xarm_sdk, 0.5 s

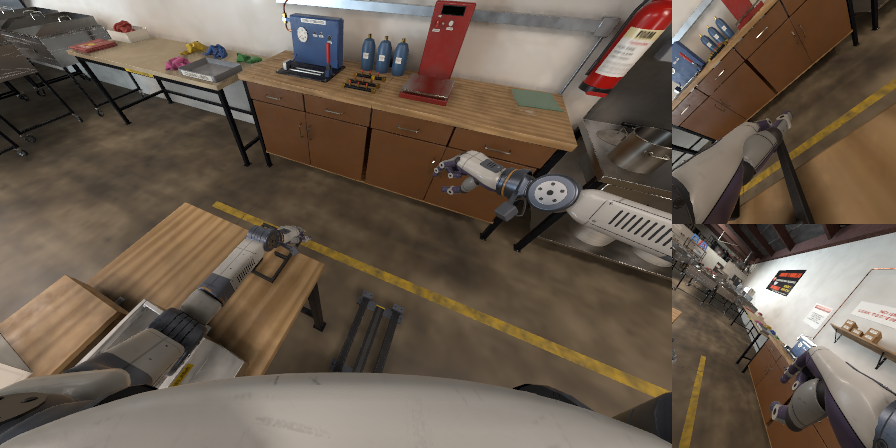R 576 -278 1131, 46 34 -82, 66 48 57, 17, tips 15 24 124, 15 69 125, 7 43 74, -10 40 66, -21 39 59. L 601 167 762, 0 1 -100, -90 44 0, 0, tips 64 -95 80, 23 -80 105, 5 -84 111, -13 -78 106, -32 -69 91. Base. Head 0 52. Camera 125 0 1524, 62 0 -79, 0 -100 0
right.set_servo_cartesian([575.5, -277.8, 1131.3, 145.0, -0.1, 125.9])
right.set_gripper_position(151)
right.move_thumb(14.8, 24.2, 123.9)
right.move_index(15.1, 69.4, 125.3)
right.move_middle(6.6, 43.2, 74.4)
right.move_ring(-10.0, 40.3, 65.9)
right.move_little(-21.1, 38.7, 59.4)
left.set_servo_cartesian([600.7, 166.5, 762.5, -180.0, 0.6, -116.4])
left.set_gripper_position(0)
left.move_thumb(64.5, -95.4, 79.7)
left.move_index(22.9, -80.3, 104.7)
left.move_middle(5.0, -83.9, 111.1)
left.move_ring(-13.5, -78.1, 105.9)
left.move_little(-31.6, -68.6, 91.0)
base.move(0.0, 0.0, 0.0)
head.move(-0.1, 52.0)

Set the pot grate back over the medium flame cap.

right.set_servo_cartesian([575.6, -277.8, 1131.3, 145.0, -0.1, 125.9])
right.move_thumb(14.7, 24.4, 123.9)
right.move_index(15.4, 69.8, 125.3)
right.move_middle(6.6, 43.3, 74.6)
right.move_ring(-10.1, 40.3, 66.1)
right.move_little(-20.7, 38.7, 59.4)
left.set_servo_cartesian([601.2, 166.1, 760.7, -180.0, 0.6, -116.4])
left.move_thumb(65.4, -95.0, 80.3)
left.move_index(22.9, -73.9, 101.2)
left.move_middle(5.0, -76.9, 107.1)
left.move_ring(-13.0, -71.6, 101.9)
left.move_little(-31.1, -63.1, 87.5)
